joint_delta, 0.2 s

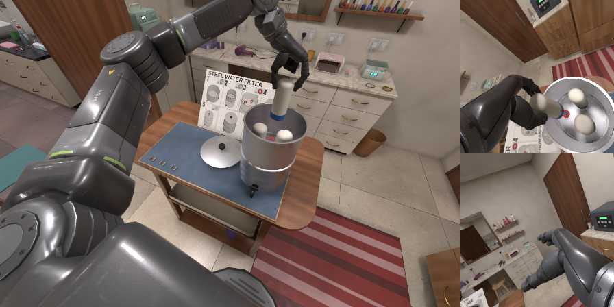R joints 12 50 70 139 -98 91 -104, 282 -370 1372, 75 60 -30, 67 -67 32, 96, tips 15 -12 123, 21 106 124, 4 106 125, -13 107 122, -28 104 102. L joints 102 34 -82 67 110 -75 -27, 571 171 1217, 0 0 -100, -47 88 0, 42, tips 15 -18 124, 24 -74 125, 6 -75 125, -10 -42 56, -22 -42 51. Torso joints 379. Base. Head 30 48. Camera 60 71 1471, 58 32 -75, 50 -87 2

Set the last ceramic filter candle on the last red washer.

R501502500499500500501500t500500500i500500500r500500500 L462524475543491556497485t502478496i499510498m500510497r500500500l500500500 B500500500
